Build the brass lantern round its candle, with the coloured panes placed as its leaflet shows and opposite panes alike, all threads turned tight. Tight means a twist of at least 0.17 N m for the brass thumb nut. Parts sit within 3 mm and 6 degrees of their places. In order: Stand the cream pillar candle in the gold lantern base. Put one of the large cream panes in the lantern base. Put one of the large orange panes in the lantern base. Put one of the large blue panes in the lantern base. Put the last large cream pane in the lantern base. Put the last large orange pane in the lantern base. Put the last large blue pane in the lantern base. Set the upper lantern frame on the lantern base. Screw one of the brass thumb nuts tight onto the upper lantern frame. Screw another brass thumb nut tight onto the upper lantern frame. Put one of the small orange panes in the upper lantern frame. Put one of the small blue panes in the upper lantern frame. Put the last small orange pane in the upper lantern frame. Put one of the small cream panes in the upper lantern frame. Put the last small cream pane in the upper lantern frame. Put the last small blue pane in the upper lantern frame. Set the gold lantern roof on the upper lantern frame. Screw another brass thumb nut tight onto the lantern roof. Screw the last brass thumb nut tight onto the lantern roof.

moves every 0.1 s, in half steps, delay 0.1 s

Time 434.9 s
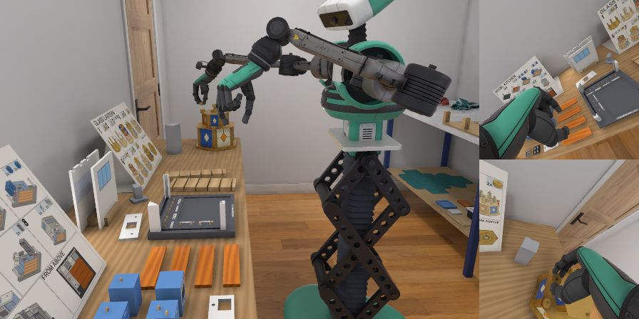C517 R461570698500600500425500566017t515529624i524560626m506561625r490543556l478542551e560531700 L501546479500600500600500510019t515477624i515430625m507456574r490460566l479461559e602530457

B490491456
B492492464
B493494471
B495496478
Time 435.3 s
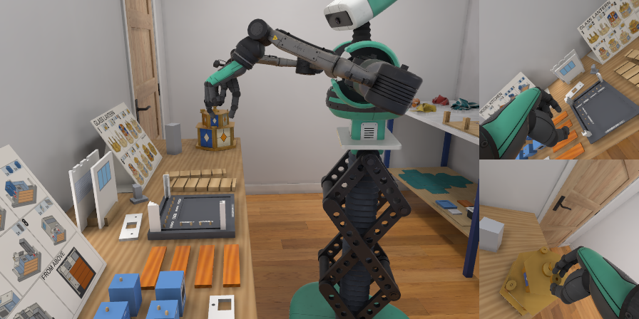C517 R480570719500600500434500575017t515529624i524560626m506561625r490543556l478542551e580531709 L493546496500600500600500497019t515477624i515430625m507456574r490460566l479461559e590530462

B497497486
hold
hold
hold
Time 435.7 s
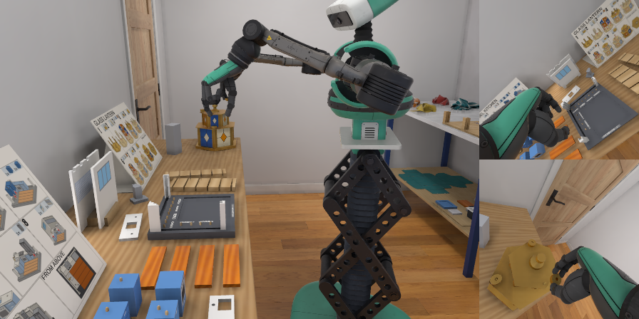C517 R486570724500600500437500577017t515529624i524560626m506561625r490543556l478542551e588531711 L491546501500600500600500494019t515477624i515430625m507456574r490460566l479461559e586530464

hold
hold
hold
R505504504
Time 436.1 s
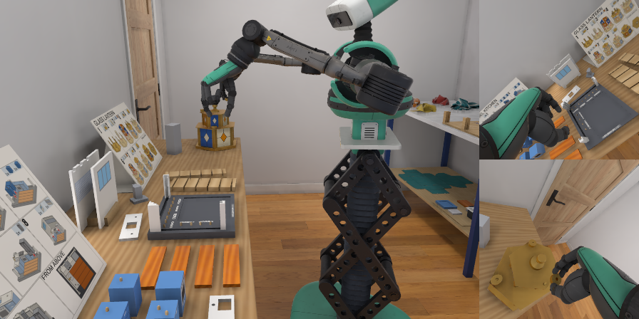C517 R486570724500600500437500577017t515529624i524560626m506561625r490543556l478542551e587531711 L491547501500600500600500494019t515477624i515430625m507456574r490460566l479461559e586530464

R509512504
R508516503
R502516501
R500510500
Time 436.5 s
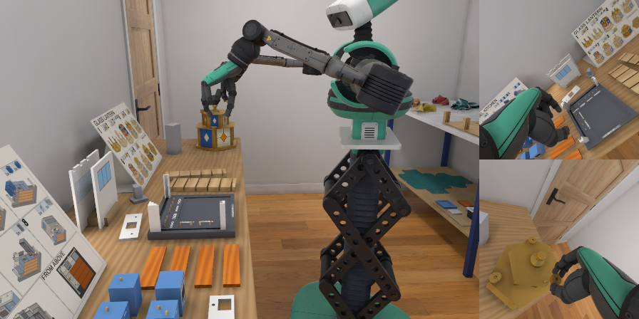C517 R487573724500600500437500577017t515529624i524560626m506561625r490543556l478542551e589532712 L491547501500600500600500494019t515477624i515430625m507456574r490460566l479461559e586530464

R500504500
hold
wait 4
R500502500
R498506499
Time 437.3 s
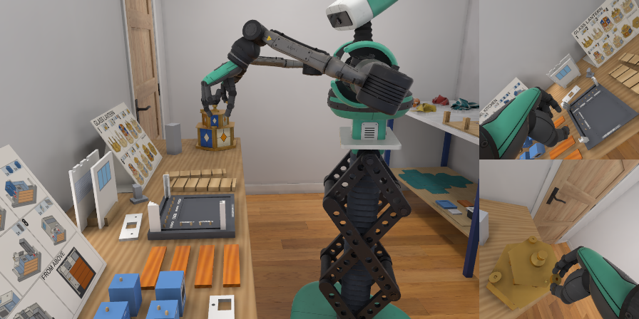C517 R487574724500600500437500577017t515529624i524560626m506561625r490543556l478542551e589532712 L491547501500600500600500494019t515477624i515430625m507456574r490460566l479461559e586530464

R498510499500500503500
R498510499
R497510500
R497510500499500502500
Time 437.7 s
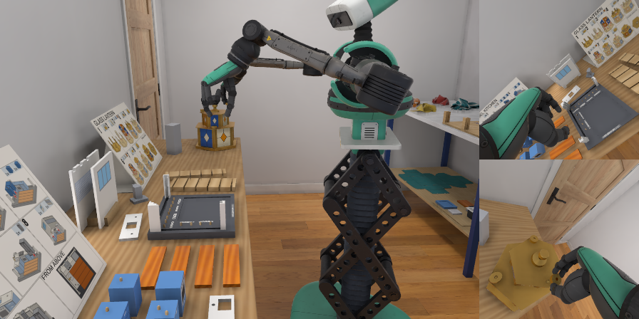C517 R487576724499600500437499577017t515529624i524560626m506561625r490543556l478542551e589533712 L491547501500600500600500494019t515477624i515430625m507456574r490460566l479461559e586530464

R498510499
R498508499500500503500
R498510499
R500510500
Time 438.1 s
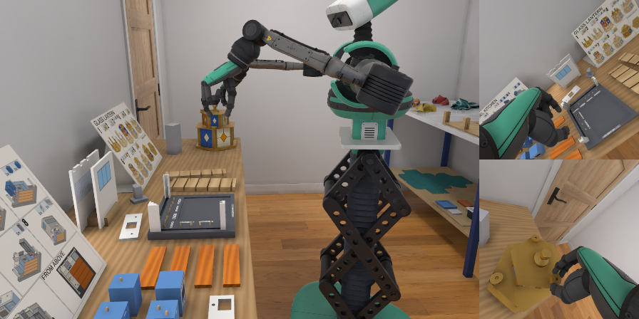C517 R486578724497600500437498577017t515529624i524560626m506561625r490543556l478542551e589534712 L491547501500600500600500494019t515477624i515430625m507456574r490460566l479461559e586530464

R500510500
R500508500
R500508500
R500508500
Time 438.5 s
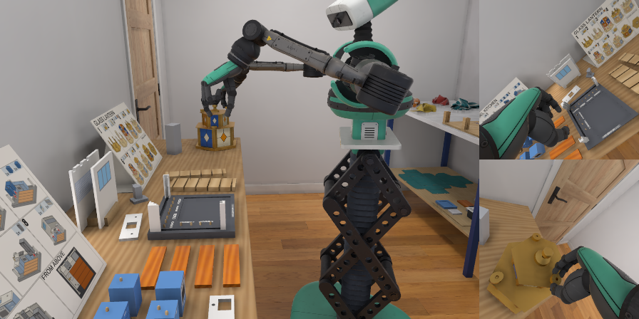C517 R486580724497600500437498577017t515529624i524560626m506561625r490543556l478542551e589535712 L491547501500600500600500494019t515477624i515430625m507456574r490460566l479461559e586530464

R500510500
R500510500
R500506500
R500498500
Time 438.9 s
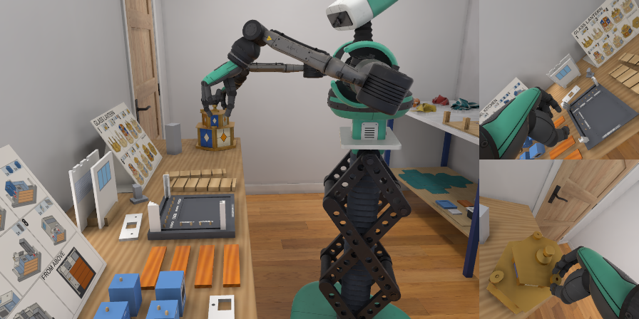C517 R486582724497600500437498577016t515529624i524560626m506561625r490543556l478542551e589535712 L491547501500600500600500494019t515477624i515430625m507456574r490460566l479461559e586530464

hold
R500500500
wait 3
R502500501t500510497i499495498m500497499
R502500501500500497500t500504499i500498499m500499499
Rt500499500i500501500m500501500
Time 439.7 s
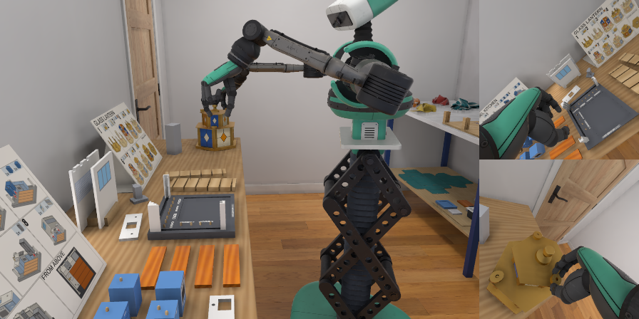C517 R486582724497600500437498577017t515529624i524560626m506561625r490543556l478542551e589535712 L491547501500600500600500494019t515477624i515430625m507456574r490460566l479461559e586530464

R501502498500502497500m500501500
Rt500498500i499502500m500502500
R501502496501500498500t500497500i500502500m500502500
R499502474t500495500i500506500m500506500r500499501l500500501
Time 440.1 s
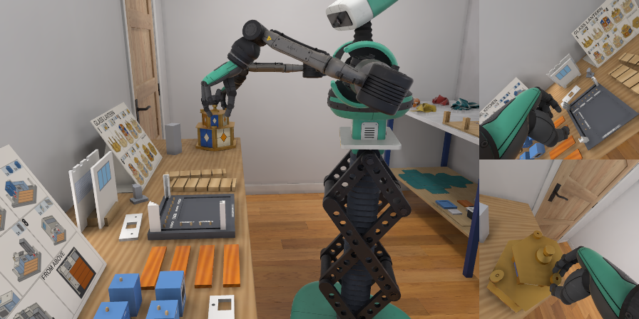C517 R486582724499600500437500578020t515528624i524562626m506563625r490543556l478542551e589535711 L491547501500600500600500494019t515477624i515430625m507456574r490460566l479461559e586530464

R501500458i500509499m500507500r500498504l500498504
R522500484t500499500i499508499m501504499l501497504
R540500520i500503499r500499506l500499504
R517500550i500499500m500492498l501500502
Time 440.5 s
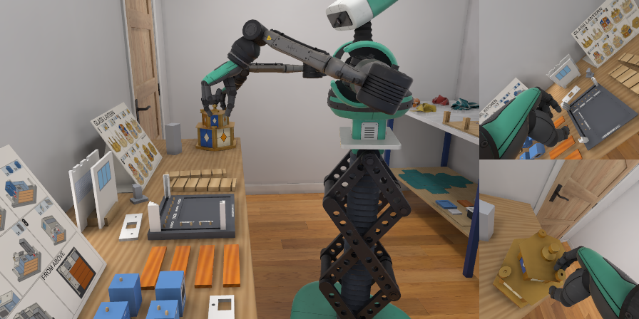C517 R488583720499600501437499578037t515523624i524571625m506578627r490541559l478540554e590535712 L490547501500600500600500494019t515477624i515430625m507456574r490460566l479461559e586530464

R479498554i499492500m500494499r500500502l501500502
R450498517i499495500r500500502l501500502
R444498471500500500500i500498500m500499500r500500502
R479498442l500500502
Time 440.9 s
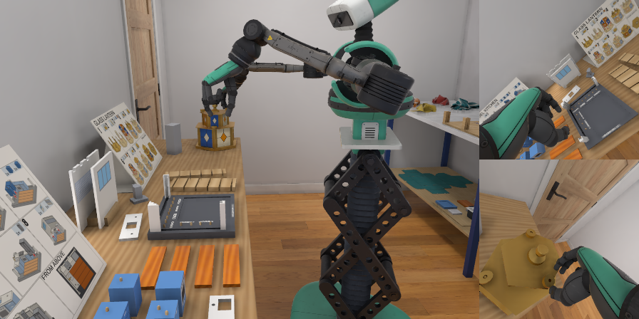C517 R486583728500600500437500578033t511522624i524570625m506570625r490541563l479539557e587536711 L491546501499600500600501494019t515477624i515430625m507456574r490460566l479461559e586530464

R518498439t510507500i500501500r500500502l500500502e522496511
R551500485e549492524
R557498530t501501500m500498500r500499501e552494524
R525502556t499500500m499491499e523496510
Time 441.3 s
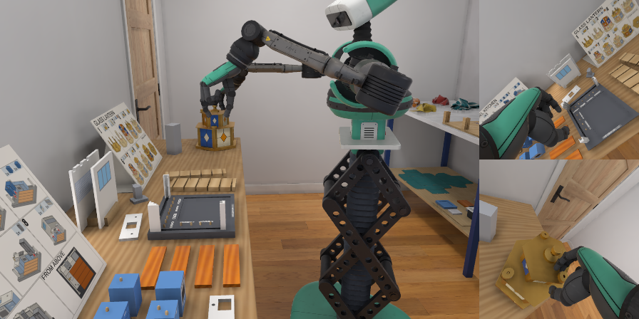C517 R486582719499600501437499577035t516524624i524570625m507578627r490541565l478540559e589535712 L490547500500600500600500494019t515477624i515430625m507456574r490460566l479461559e586530464

R483502557i498494499m499491498
R448496516m500498499
R443498470i500499500m500501500
R477500440
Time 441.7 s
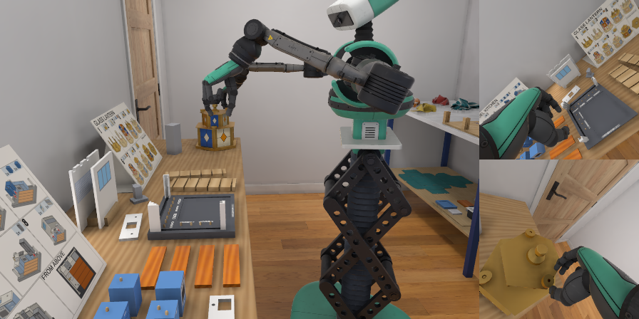C517 R486583729500600500437500578032t512522624i523570625m506568625r490540566l478540559e587535711 L491546501499600500600501494019t515477624i515430625m507456574r490460566l479461559e586530464

R519498437t511507500
R554500485
R557500530t501501500
R524502558m499490498
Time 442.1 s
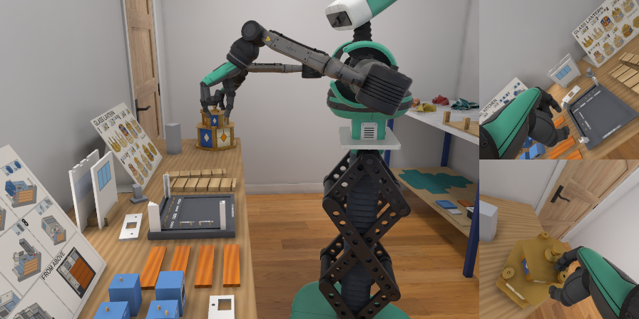C517 R487582719499600501436499577035t516524624i524570625m508578627r490540566l478540559e589536712 L490547500500600500600500494019t515477624i515430625m507456574r490460566l479461559e586530464

R483502560m499490498
R449498515t499500500i499496499m500498499
R442498467i500499500m500501500e445496474
R477498440
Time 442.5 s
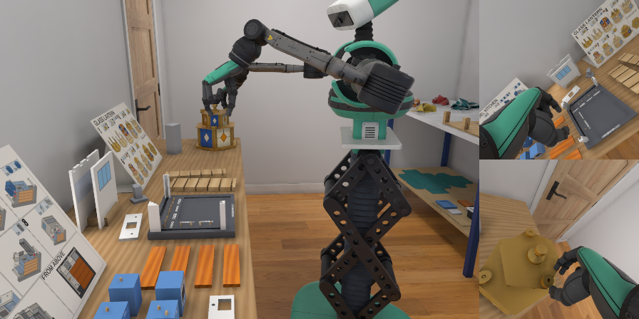C517 R486583729500600500437500578031t512522624i524570625m506568625r490540566l478540559e587536711 L491546501499600500600501494019t515477624i515430625m507456574r490460566l479461559e586530464

R520498440t510507500
R552500487
R557500530t501501500
R526502559m498490498
